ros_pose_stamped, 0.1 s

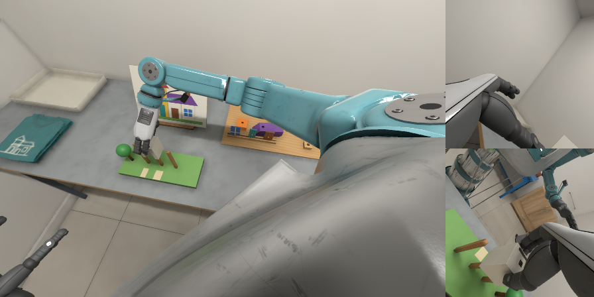R 489 -41 184, 25 23 -94, -67 75 0, 44, tips 15 16 124, 21 75 126, 4 75 125. L 366 232 277, 69 -73 -1, -71 -66 -25, 96, tips 15 12 123, 21 -106 124, 4 -106 125. Base. Head -38 58. Camera 99 -42 642, 42 -33 -85, -62 -79 0
right_pose: {position: {x: 0.4894, y: -0.0412, z: 0.1839}, orientation: {x: -0.351, y: 0.921, z: 0.062, w: 0.160}}
right_gripper: {position: 0.0443}
right_thumb: {thumb_x: 0.0151, thumb_y: 0.0158, thumb_z: 0.1244}
right_index: {index_x: 0.0206, index_y: 0.0749, index_z: 0.1256}
right_middle: {middle_x: 0.0041, middle_y: 0.0752, middle_z: 0.1254}
left_pose: {position: {x: 0.3665, y: 0.2315, z: 0.2769}, orientation: {x: 0.610, y: -0.362, z: 0.677, w: 0.195}}
left_gripper: {position: 0.0960}
left_thumb: {thumb_x: 0.0151, thumb_y: 0.0119, thumb_z: 0.1231}
left_index: {index_x: 0.0212, index_y: -0.1056, index_z: 0.1243}
left_middle: {middle_x: 0.0041, middle_y: -0.1061, middle_z: 0.1253}
base: {forward: 0.0000, left: 0.0000, turn_left: 0.000}
head: {pan: -0.664, tilt: 1.013}

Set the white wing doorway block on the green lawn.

right_pose: {position: {x: 0.4883, y: -0.0409, z: 0.1804}, orientation: {x: -0.350, y: 0.921, z: 0.064, w: 0.159}}
right_gripper: {position: 0.0293}
right_thumb: {thumb_x: 0.0164, thumb_y: 0.0408, thumb_z: 0.1193}
right_index: {index_x: 0.0202, index_y: 0.0588, index_z: 0.1224}
right_middle: {middle_x: 0.0043, middle_y: 0.0662, middle_z: 0.1232}
base: {forward: 0.0001, left: 0.0001, turn_left: 0.000}
